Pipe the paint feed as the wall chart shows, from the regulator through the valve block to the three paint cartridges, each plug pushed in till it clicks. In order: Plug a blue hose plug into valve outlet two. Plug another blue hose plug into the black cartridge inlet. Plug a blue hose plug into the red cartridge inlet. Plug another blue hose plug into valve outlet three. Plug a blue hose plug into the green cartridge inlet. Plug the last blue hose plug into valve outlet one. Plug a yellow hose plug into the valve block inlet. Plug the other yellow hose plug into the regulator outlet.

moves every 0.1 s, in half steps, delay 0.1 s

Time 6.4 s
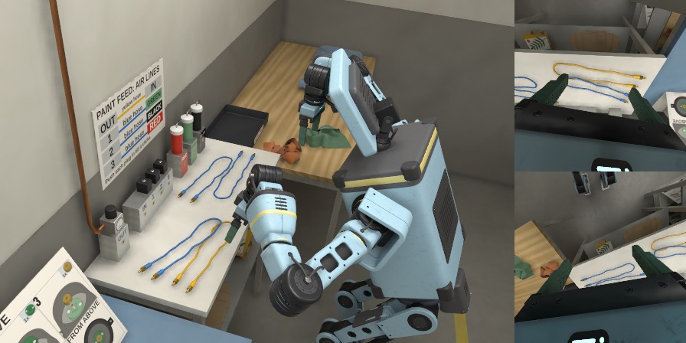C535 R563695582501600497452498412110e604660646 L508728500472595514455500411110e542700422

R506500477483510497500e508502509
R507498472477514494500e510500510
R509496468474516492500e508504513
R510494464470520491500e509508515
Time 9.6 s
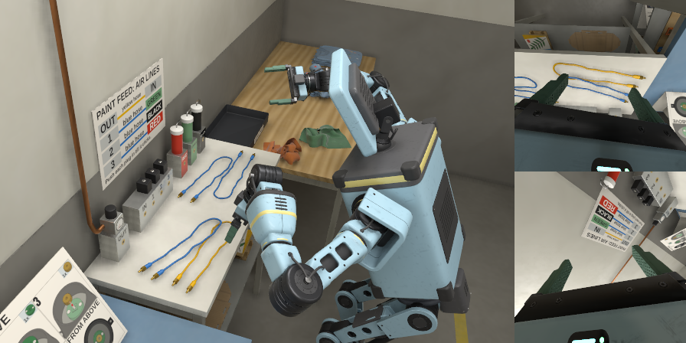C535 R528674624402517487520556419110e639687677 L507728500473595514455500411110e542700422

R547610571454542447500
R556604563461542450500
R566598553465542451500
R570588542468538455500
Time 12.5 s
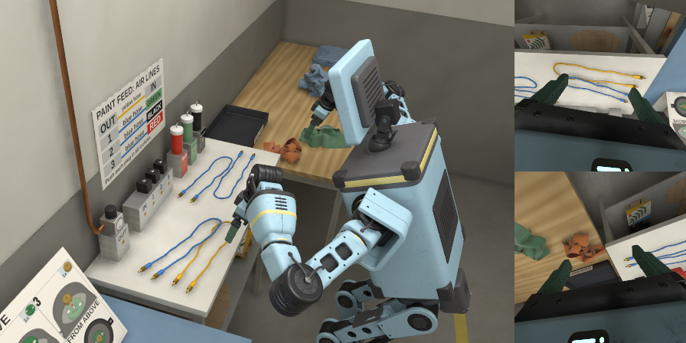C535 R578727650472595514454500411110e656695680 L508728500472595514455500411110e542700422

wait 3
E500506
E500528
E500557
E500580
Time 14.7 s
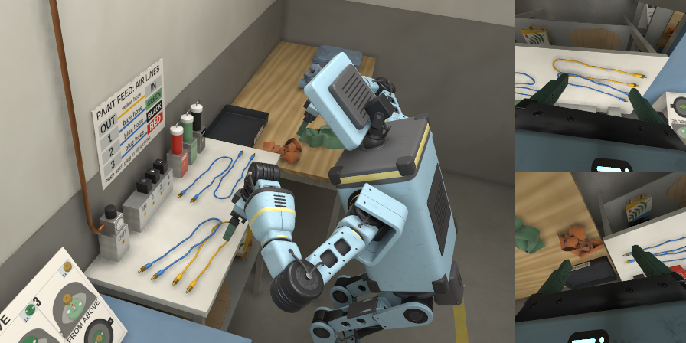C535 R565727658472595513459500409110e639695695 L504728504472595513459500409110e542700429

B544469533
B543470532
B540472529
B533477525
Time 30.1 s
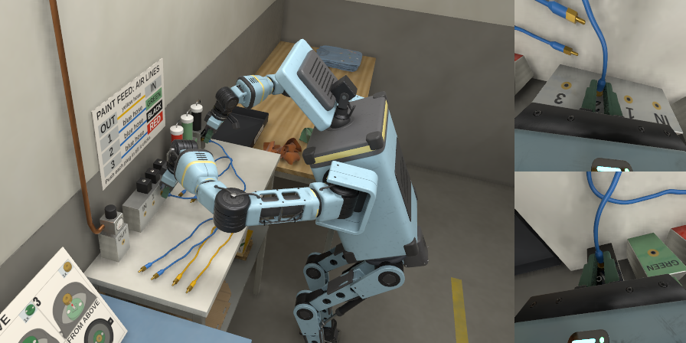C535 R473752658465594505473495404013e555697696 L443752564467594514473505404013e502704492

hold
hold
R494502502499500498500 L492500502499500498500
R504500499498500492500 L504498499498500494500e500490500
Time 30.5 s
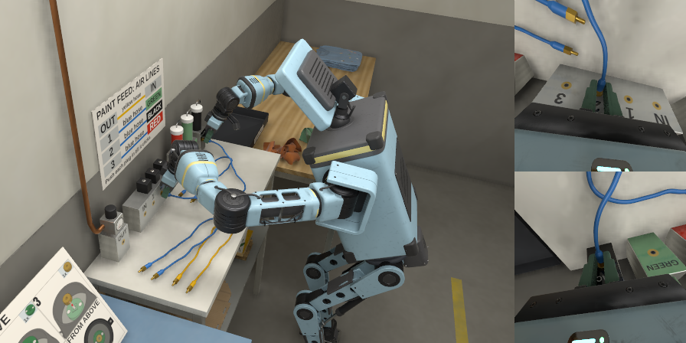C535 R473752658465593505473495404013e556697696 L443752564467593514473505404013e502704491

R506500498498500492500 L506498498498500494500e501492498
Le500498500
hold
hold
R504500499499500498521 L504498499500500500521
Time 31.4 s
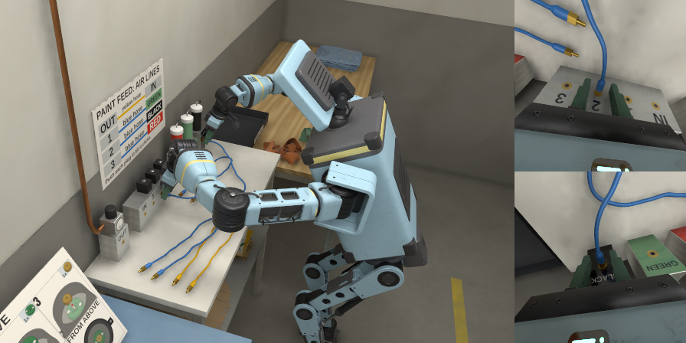C535 R473752658468595504473495404034e556697696 L444751563470594513473505404034e502703491

R507480496 L510482497500498500500
R516460489500498500500 L521460492500496500500
R522446477500492500500 L541446482500490500500
R526446459500486500500e503468495 L561446474500484500500e518468461
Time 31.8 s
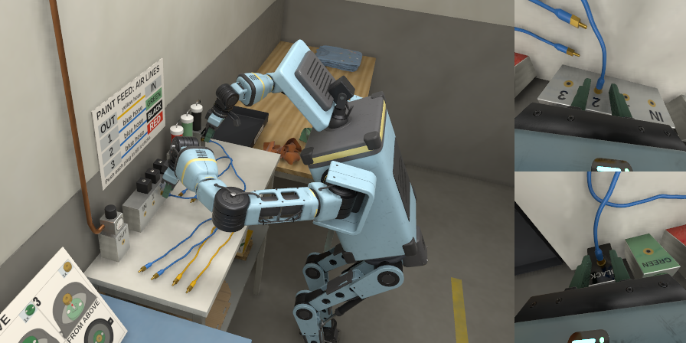C535 R475747656468595504474495404034e557694697 L447746562470594513475505403034e503700488

R525462434502478499500e494474487 L579464462498474501500
R522482412502470499500e483484478 L591484455498464499500
R518494397502462499500e471492467 L597496453498456499500
R512496392502460499500e465496458 L593496454498454499500
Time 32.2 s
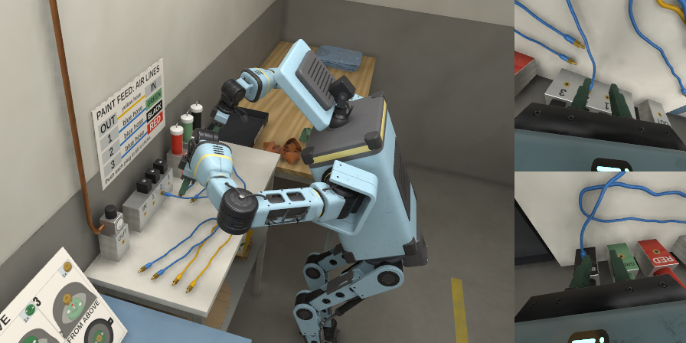C535 R480740644468595499489496401034e555690694 L462739556468594507493505400034e507696481

R503498389502458499500e460498449 L581498457498452499500
R490502388502458499500e455502438 L564500462498450499500
R475506393502458499500e452508429 L542506471498448499500
R463510394502456499500e451514418 L521510479498448499500
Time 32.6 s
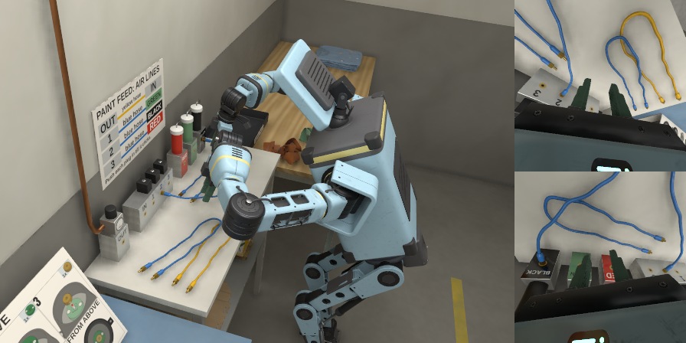C535 R480739617470595490524498403034e544690679 L481738547469595493532503405034e510694475

R450516402502458499500e453518412 L498514486497450497500
R442518409502460501500e460520406 L481514491498452499500
R437518414501462502500 L468514497499456498500
R440522424501464502500 L463516501499460498500
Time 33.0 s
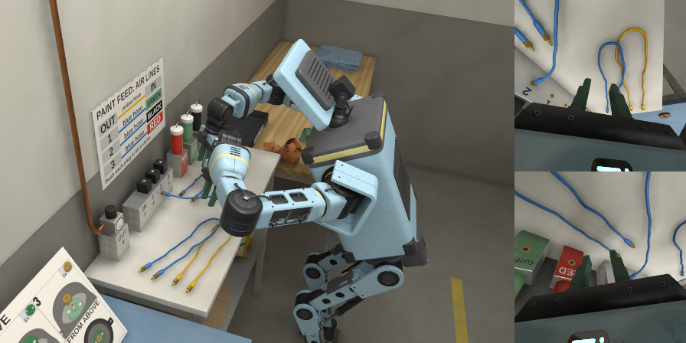C535 R471742598474595484550499413034e537693663 L481741544474595482562501421034e509694478

R453530445501474502500 L469512501499470498500
R466536464501484502500 L480506502500480500500e494494516
R480534483501492502500 L490502501e500486506
R491526492 L496500499e501488504
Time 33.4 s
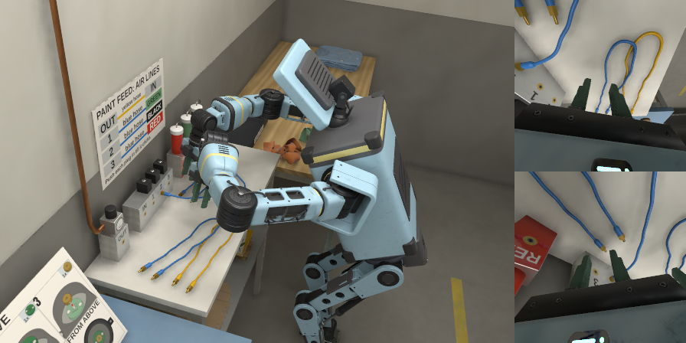C535 R461748585478595479566499425034e533699645 L474744544481595476578500438034e506694483

R496512499 L498500501500498500500e501492502
hold
R498500501
L500500500
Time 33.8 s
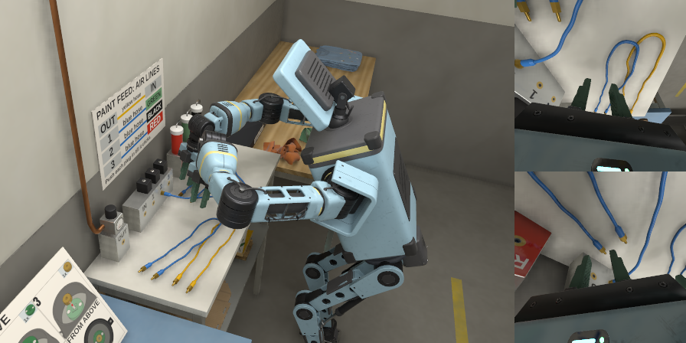C535 R460752584477595479567500426034e532701643 L473744544481595476580500439034e506692484

R499502498
R495512497503500503500
R488526495508500506500
R486536494510500507500
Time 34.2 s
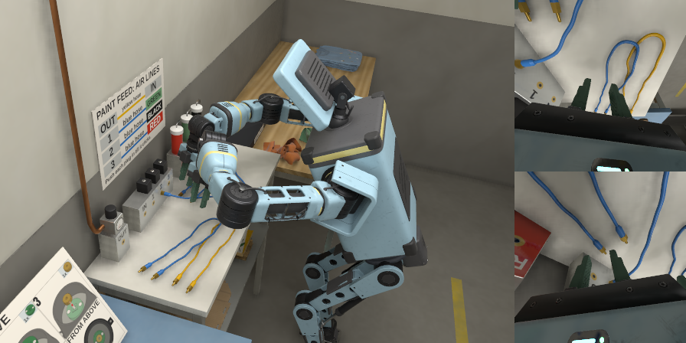C535 R459753584476595480567501426034e532702643 L473744544481595476579500439034e506692484

R486538494509500510500
R491534497506500507500
R496528499503500503500e500506494
R498520499
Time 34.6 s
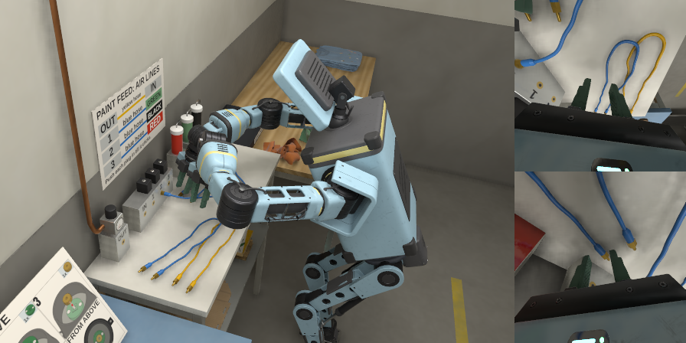C535 R456761583471595486567510426034e532705638 L473744544481595476579500439034e506692484

R501512496
R514510483494500495500
R526506474489500491500
R527508471488500489500
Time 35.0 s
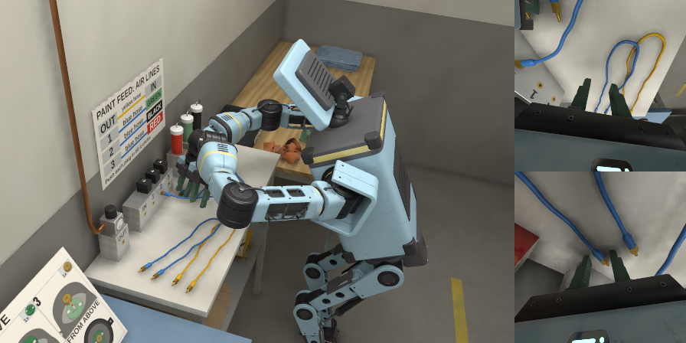C535 R458764581473595484567507426034e532707639 L473744544481595476579500439034e506692484

R520510475491500492500
R510510485
hold
R505508490
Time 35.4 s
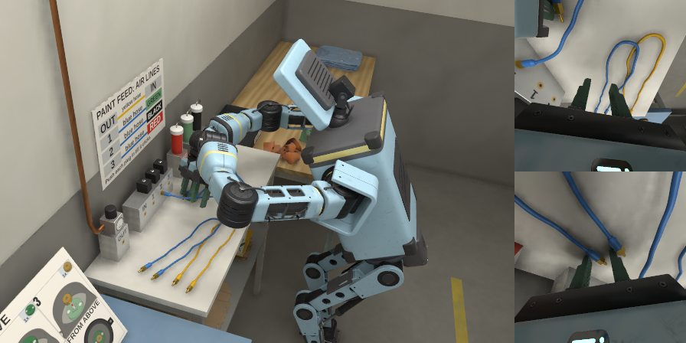C535 R461764578476595480567501426033e532707639 L473744544481595476579500439034e506692484

hold
hold
hold
L499500498
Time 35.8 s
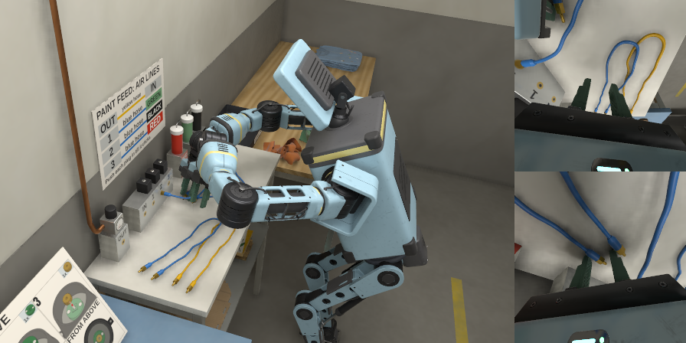C535 R461764578476595480567501426033e532707639 L474744544481595476579500439034e506692484

R504508493499498498466
R505504494
R502500499
R499500504
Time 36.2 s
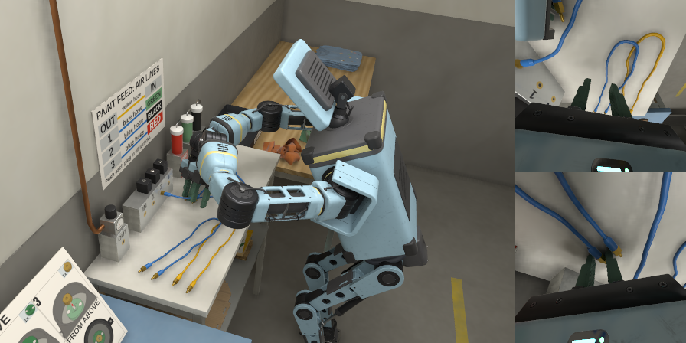C535 R462764577478595479568500426015e532708638 L474744544481595476579500439034e506692483

hold
hold
R500496500
R501484502
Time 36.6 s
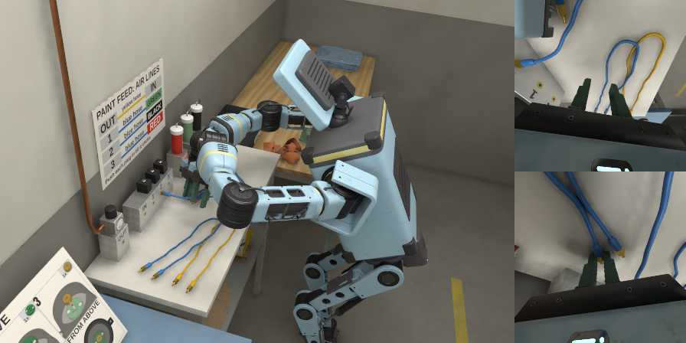C535 R462764577477595479568500426013e532708639 L473744544481595476579500439034e506692483

R504470505500502500500
R519466523500504500500
R538468543498506499500e508472577
R559474560497508497500e515474600
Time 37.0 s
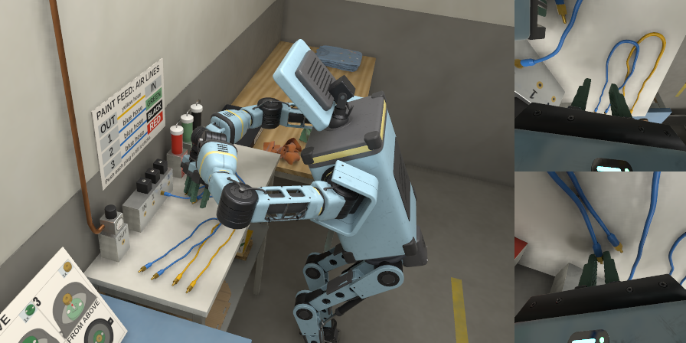C535 R464759579477595480566500425013e532705643 L473744544481595476579500439034e506692483

R577480563497508497500e523476606 L499500504
R591484553494510495500e530478602 L499502517500498500500
R599484538494512495500 L496502535500494500500
R606488521496514495500 L493506554500492500500
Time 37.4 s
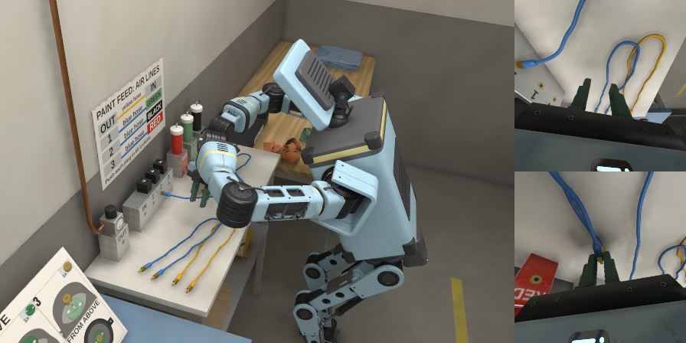C535 R479754591477595478561497421013e537699665 L473744545481595476580500440034e506692485

R607490508496514495500 L491508567500488500500
R597494503494512495500 L491508576500486500500
R584494502494510495500e520486534 L490508580501486502500
R567494501496508495500 L490508580501488502500
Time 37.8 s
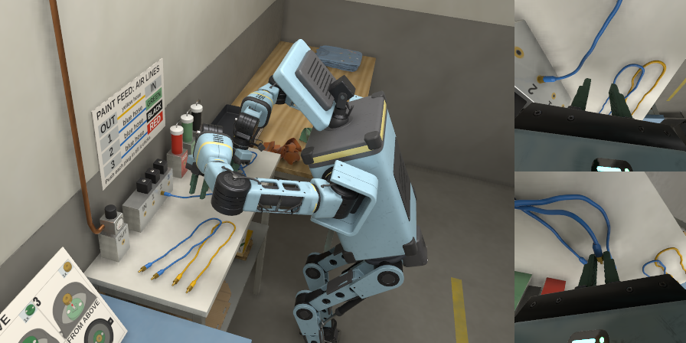C535 R503752595477595477552492415013e544695679 L471745561484595474585500448034e500693504

R550496500499506496500 L490510574500488500500
R527498500499504498500 L491514561500490500500e496502570
R508500500 L491518546501492502500
L495518524
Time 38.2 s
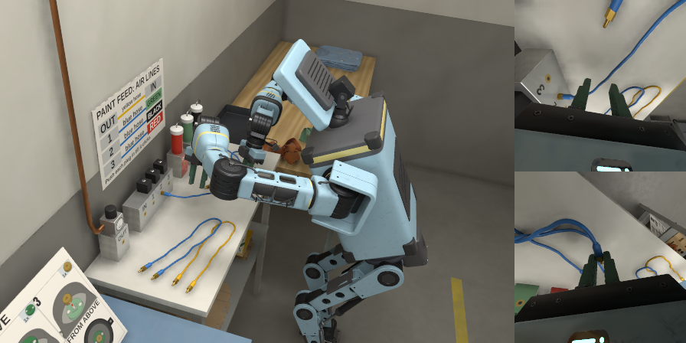C535 R512751595478595477549490413013e545694681 L469748576487595472589499455034e499694519

L498518507
L498512501
hold
L500500500
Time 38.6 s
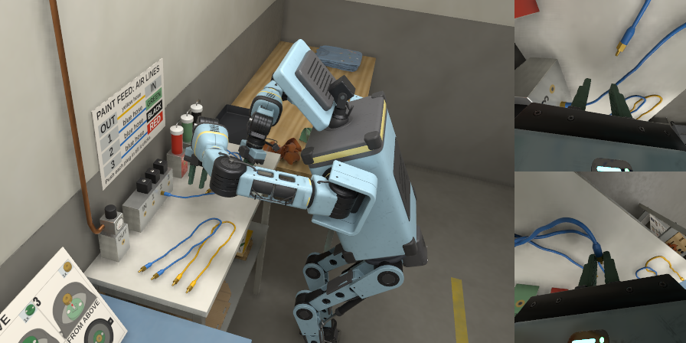C535 R512751595478595477549490413013e545694681 L468751578486595472590500456034e499696520

hold
L499500498500498500500
hold
L500500500
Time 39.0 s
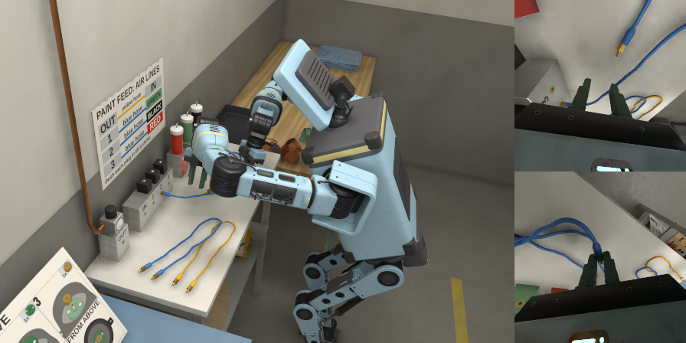C535 R512751595478595477549490413013e545694681 L468751578486595472590500457034e499695520

hold
hold
hold
hold
hold
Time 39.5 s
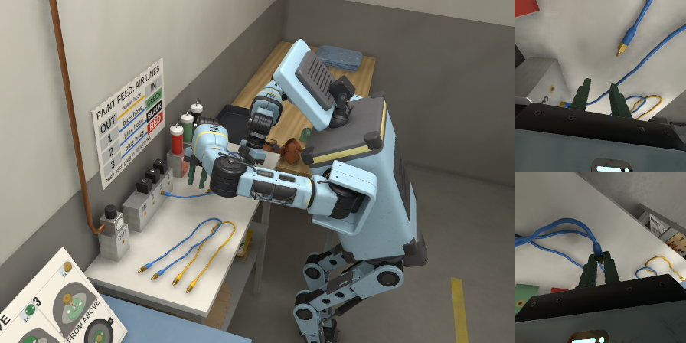C535 R512751595478595477549490413013e545694681 L468751578487595472590500457034e499696520

hold
hold
hold
hold
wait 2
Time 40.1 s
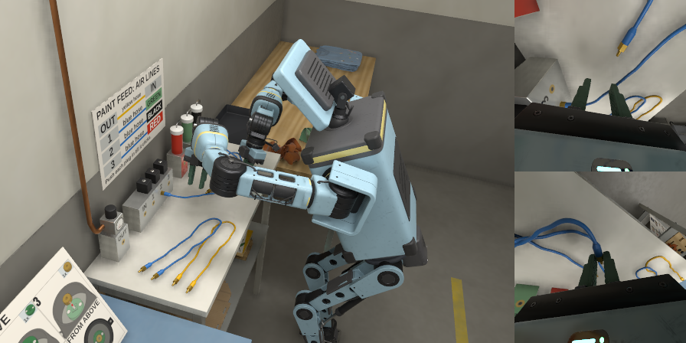C535 R512751595478595477549490413013e545694681 L468751578486595472590500457034e499696520

hold
hold
hold
hold
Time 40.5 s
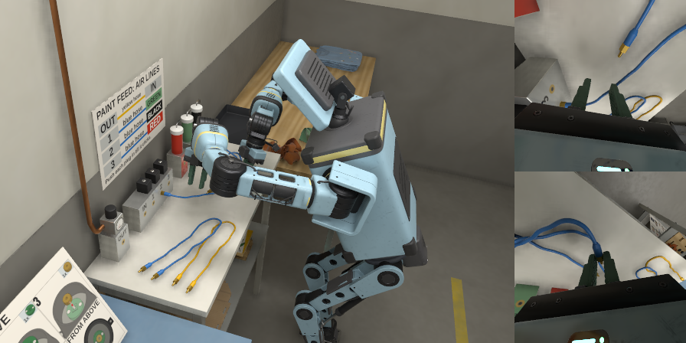C535 R512751595478595477549490413013e545694681 L468751578486595472590500457034e499696520

hold
hold
hold
hold
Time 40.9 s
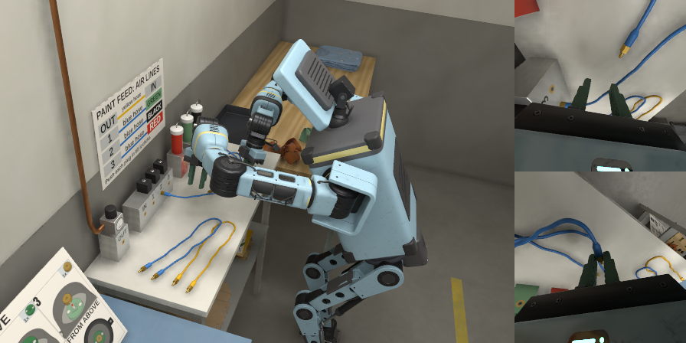C535 R512751595478595477549490413013e545694681 L468751578486595472590500457034e499696520

hold
hold
hold
hold
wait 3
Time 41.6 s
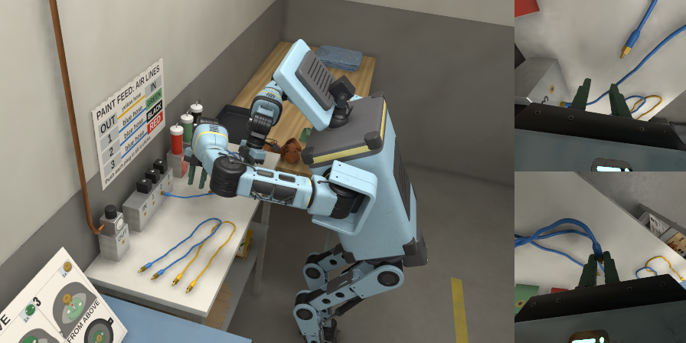C535 R512751595478595477549490413013e545694681 L468751578486595472590500457034e499696520

hold
hold
hold
hold
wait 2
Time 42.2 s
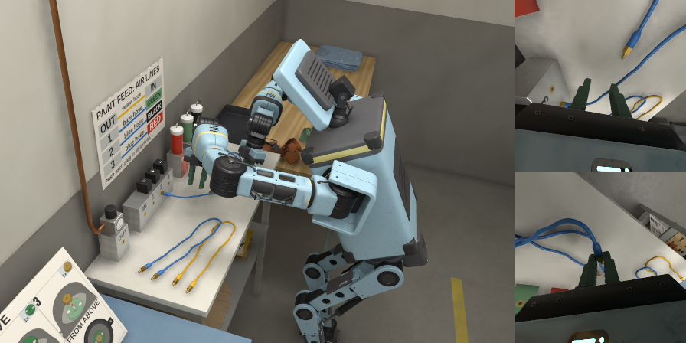C535 R512751595478595477549490413013e545694681 L468751578486595472590500457034e499696520

hold
hold
hold
hold
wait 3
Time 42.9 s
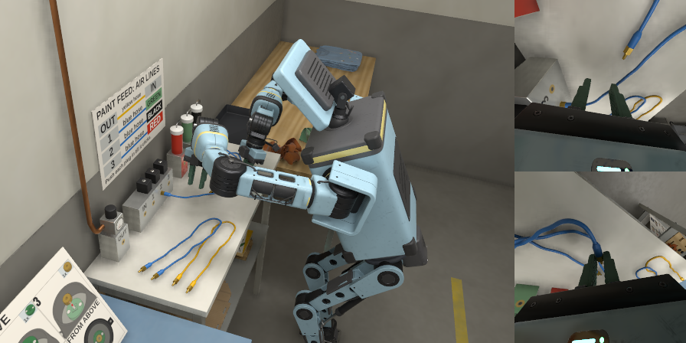C535 R512751595478595477549490413013e545694681 L468751578486595472590500457034e499696520

hold
hold
hold
hold
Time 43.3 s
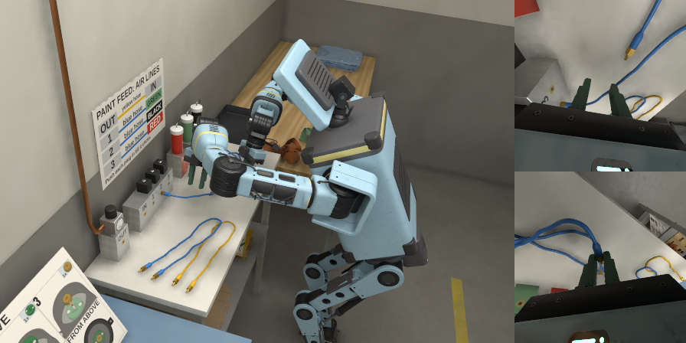C535 R512751595478595477549490413013e545694681 L468751578486595472590500457034e499696520

hold
hold
hold
hold
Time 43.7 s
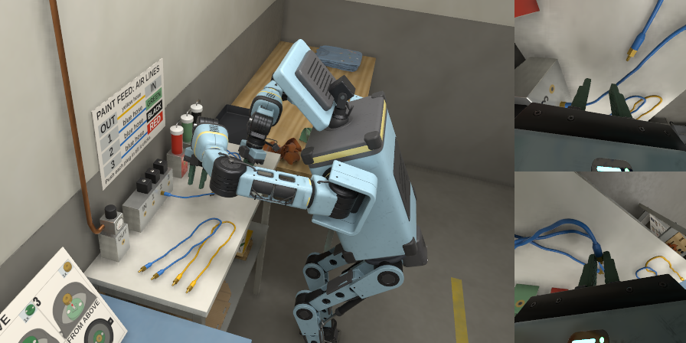C535 R512751595478595477549490413013e545694681 L468751578486595472590500457034e499696520

hold
hold
hold
hold
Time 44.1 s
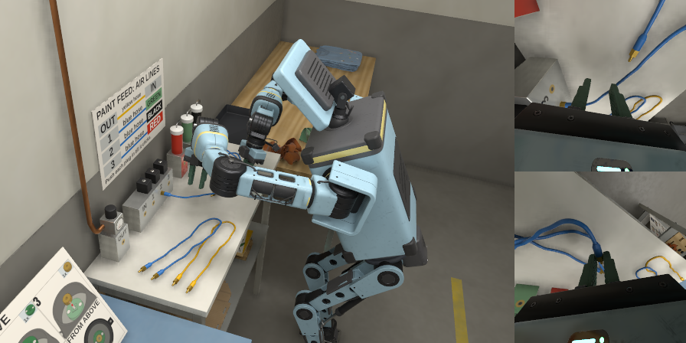C535 R512751595478595477549490413013e545694681 L468751578486595472590500457034e499696520

hold
hold
R503496518500506500500
R508494535501514502500
